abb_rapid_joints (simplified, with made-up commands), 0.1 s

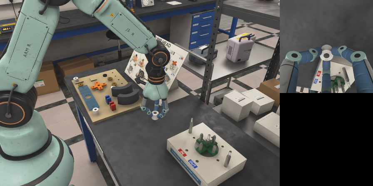R joints 32 21 111 5 44 -7, 379 -237 144, 0 0 -100, 88 -47 0, 21, tips 0 -18 146, 17 9 146, -16 9 146. Torso joints 302. Base. Camera -112 -650 691, 58 58 -58, 70 -72 -3
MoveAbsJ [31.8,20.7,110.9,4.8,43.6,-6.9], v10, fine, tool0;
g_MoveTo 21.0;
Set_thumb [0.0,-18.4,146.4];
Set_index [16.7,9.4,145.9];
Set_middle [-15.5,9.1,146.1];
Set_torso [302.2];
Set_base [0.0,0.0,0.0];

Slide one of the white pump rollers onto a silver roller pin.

MoveAbsJ [36.4,24.3,103.3,4.7,47.9,-3.7], v400, fine, tool0;
g_MoveTo 6.2;
Set_thumb [0.0,-5.9,140.4];
Set_index [1.5,1.0,137.3];
Set_middle [0.0,0.2,136.8];
Set_base [-0.2,-0.1,0.0];
